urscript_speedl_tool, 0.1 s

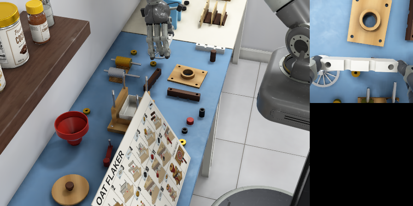R 38 961 1420, 25 96 -11, -28 -4 -96, 122, tips 0 -76 176, 30 94 176, 0 69 178, -30 95 176. Base. Camera 1098, 0 67 74, 100 1 0

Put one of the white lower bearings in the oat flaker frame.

speedl(in_tool([-0.032, 0.206, -0.092, -0.04, 0.00, -0.01]), a=5)
rq_move(77)
set_thumb([0.000, 0.000, 0.000])
set_index([0.000, 0.000, 0.000])
set_middle([0.000, 0.000, 0.000])
set_ring([0.000, 0.000, 0.000])
set_base([0.000, 0.000, 0.00])
